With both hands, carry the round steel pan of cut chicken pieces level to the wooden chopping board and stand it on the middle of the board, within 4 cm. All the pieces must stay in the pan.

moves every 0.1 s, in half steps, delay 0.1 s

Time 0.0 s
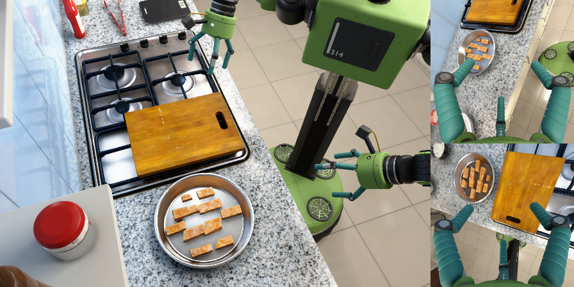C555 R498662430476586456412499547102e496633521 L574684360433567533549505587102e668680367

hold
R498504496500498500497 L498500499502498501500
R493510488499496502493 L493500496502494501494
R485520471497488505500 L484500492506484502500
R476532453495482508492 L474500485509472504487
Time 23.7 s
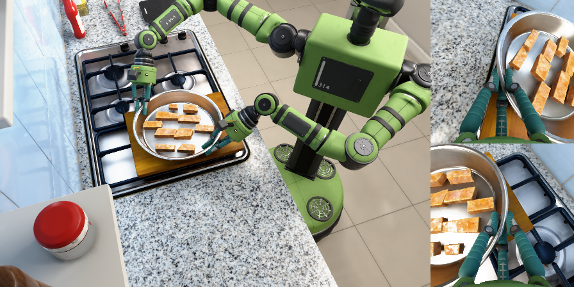C555 R442717437492566426410464477016e499665524 L498718400426561472435445553013e601693382

hold
hold
hold
hold
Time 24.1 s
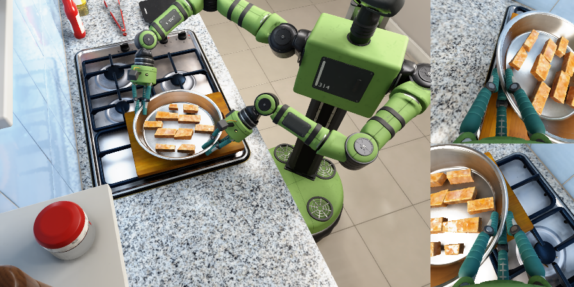C555 R442717437492566426410464477016e499665524 L498718400426561472435445553013e601693382

hold
R500500500500500500500 L500500500500500500500
hold
hold
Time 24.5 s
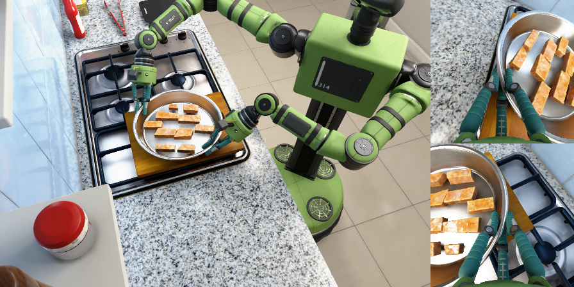C555 R442717437493566425410464477016e499666524 L498718400426561472435445553013e601693382

hold
R500500500
R500500500501502503513 L502498501500500500516
hold
hold
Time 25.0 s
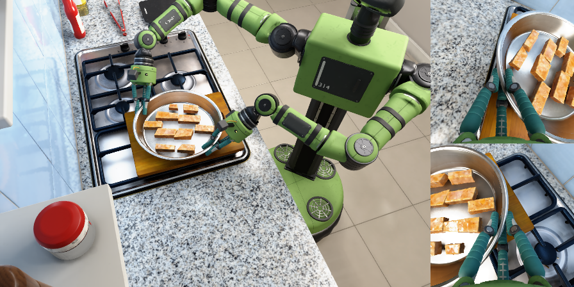C555 R442717437493566425410464477017e498666524 L498718400426561472435445553013e601693382

R502500501502500501500
hold
hold
R496496502502502501504 L501498498501500498504
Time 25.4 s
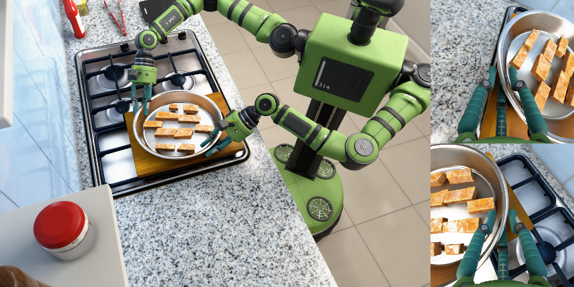C555 R442717437492566425410464477029e499665524 L498718400426561472435445553029e601693382

R492486509504504505500 L509488497
R486472517504504505506 L520474494499500497505
R486452529 L535456494
R489434536502502501508 L545440496500500500508
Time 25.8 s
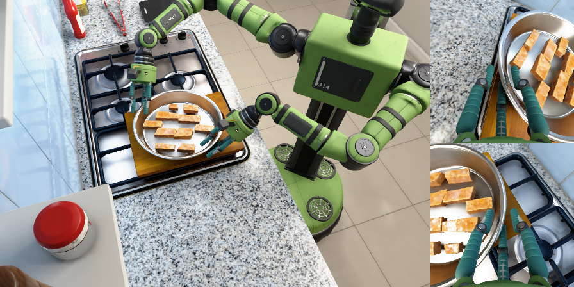C555 R441715438490567427410462478038e500664525 L500716399426562472435446553038e602692380

R499414542 L556422499
R508400546500500500527 L562408505500500500527
R518394545 L564402511
R525398543500500500540 L562404515500500500540
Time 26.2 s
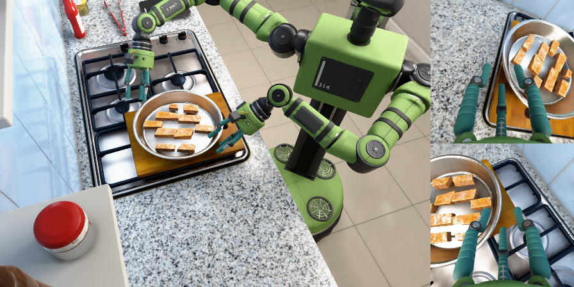C555 R440702445489568427410462478067e504659528 L508704399426562472435445553066e606686376

R524412537500500500528 L552418515500500500529
R522430529 L542434513
R514450519 L528454509
R508466513 L518468505
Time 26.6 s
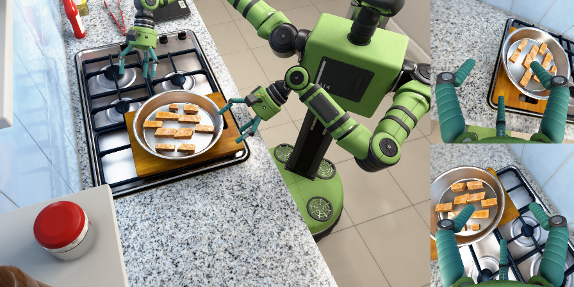C555 R444689450489568427410462478100e508655531 L516692401426561472435445553100e608681374

hold
L504492501
hold
hold
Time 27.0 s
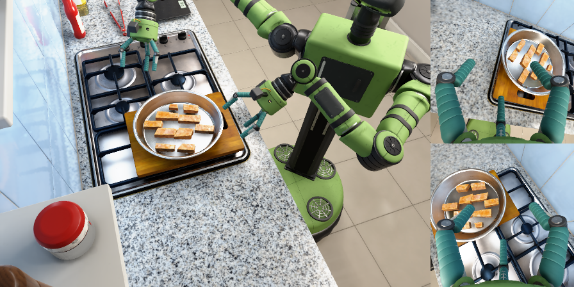C555 R445685452489568427410462478100e509654531 L519688402426562472435445553100e608679373

hold
hold
hold
hold
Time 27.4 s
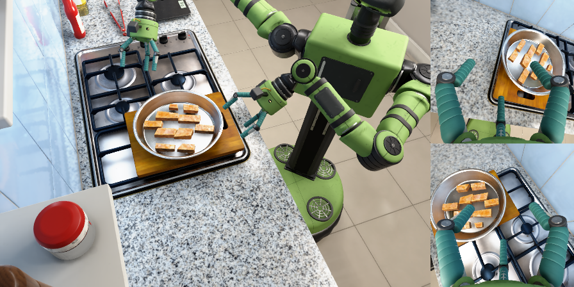C555 R445685452489568427410462478100e509654532 L519688402426562472435445553100e608679374

hold
hold
hold
hold
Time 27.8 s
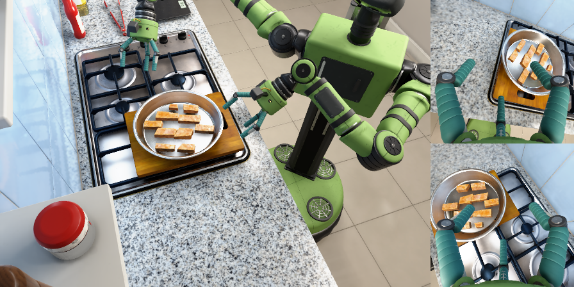C555 R445685452489568427410462478100e509654532 L519688402426562472435445553100e608679374

done
